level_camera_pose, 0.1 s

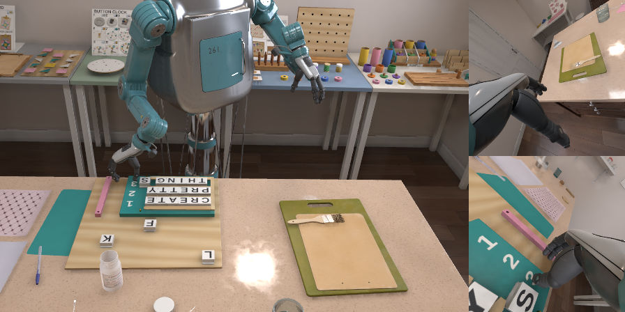R -330 907 1245, 0 100 0, -100 0 -6, 45, tips 15 17 124, 21 77 125, 4 77 125. L 290 670 1473, 0 100 0, -67 0 74, 96, tips 15 12 123, 21 -106 124, 4 -106 125. Base. Camera 960, 3 54 84, 100 -5 0
R417727561500600500400500494045t500500500i500500500m500500500 L573668618500600500433500574096t500500500i500500500m500500500 B500500500

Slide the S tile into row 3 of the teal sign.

R417729561500600500400500494045
